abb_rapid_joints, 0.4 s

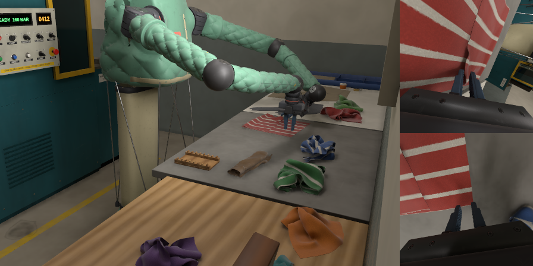R joints 73 20 -95 94 73 -81 -14, 727 82 844, 0 0 -100, 100 0 0, 23. L joints 67 49 -93 92 111 -100 -39, 632 294 834, -73 -11 -67, -67 -9 74, 14. Torso joints 756. Base. Camera 1228 -1631 1393, -48 82 -32, 86 51 2
T_ROB_R: MoveAbsJ [73.1,19.7,-95.0,94.2,72.8,-80.7,-13.6], vmax, fine, tool0;
T_ROB_R: g_MoveTo 23.2;
T_ROB_L: MoveAbsJ [67.3,48.9,-92.8,91.8,110.8,-100.4,-39.3], vmax, fine, tool0;
T_ROB_L: g_MoveTo 14.3;
Set_torso [756.0];
Set_base [0.0,0.0,0.0];

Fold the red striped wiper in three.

T_ROB_L: MoveAbsJ [68.2,48.3,-92.1,90.2,111.5,-102.0,-39.9], vmax, fine, tool0;
T_ROB_L: g_MoveTo 18.3;
